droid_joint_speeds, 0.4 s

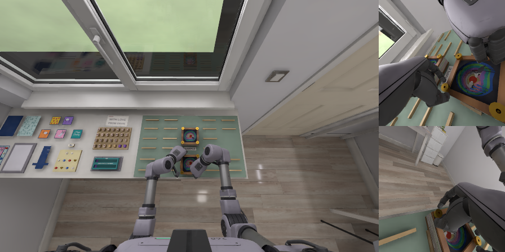R joints -8 -7 89 -160 110 46, 235 -54 76, -4 3 -100, -73 68 4, 14, tips 15 26 124, 22 67 125, 5 44 74, -11 40 65, -27 38 59. L joints -19 -7 97 -154 50 125, 337 49 75, 4 -2 -100, -77 63 -4, 14, tips 15 -26 124, 22 -67 126, 5 -43 74, -11 -40 65, -27 -38 59. Torso joints 776. Base. Head 0 69. Camera 216 0 924, 36 0 -93, 0 -100 0

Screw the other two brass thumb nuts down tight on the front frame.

[-0.02, 0.01, 0.00, 0.03, -0.03, 0.04, 1.00, 0.003, 0.036, -0.011, -0.003, -0.037, -0.013, 0.000, 0.000, -0.004, 0.000, -0.001, -0.006, 0.000, 0.000, -0.005, 0.02, 0.02, -0.02, 0.05, 0.04, -0.07, 1.00, 0.003, -0.037, -0.010, -0.001, 0.034, -0.010, 0.000, 0.000, -0.005, 0.001, -0.001, -0.005, 0.000, 0.000, -0.004, 0.000, 0.000, 0.000, 0.000, 0.00, 0.00]
